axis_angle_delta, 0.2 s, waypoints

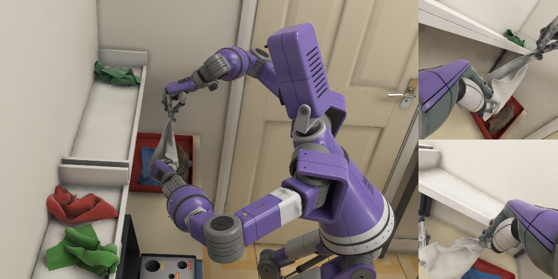R 548 -95 380, 16 14 -98, 97 16 18, 0, tips 13 42 124, 24 46 124, 2 50 126, -10 43 56. L 510 13 247, -19 -87 -45, -98 21 -1, 0, tips 15 -39 125, 25 -47 125, 3 -46 125, -10 -43 56. Base. Camera 242 1267 1305, 10 -80 -59, -98 -19 9

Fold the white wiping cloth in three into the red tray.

right position: 0.3 -1.1 -0.2; rotation: 0.88 0.18 0.44 2.3; thumb: 0.5 2.2 -1.0; index: -0.4 -0.9 -0.4; middle: 0.3 -1.2 -0.7; ring: 0.0 -0.1 0.1
left position: 0.2 0.6 2.4; rotation: 0.91 -0.13 -0.38 3.9; thumb: 0.2 -2.0 -0.8; index: -0.4 0.8 -0.3; middle: 0.2 0.7 -0.4; ring: 0.0 0.1 0.1
base: 0.0 0.0 0.0
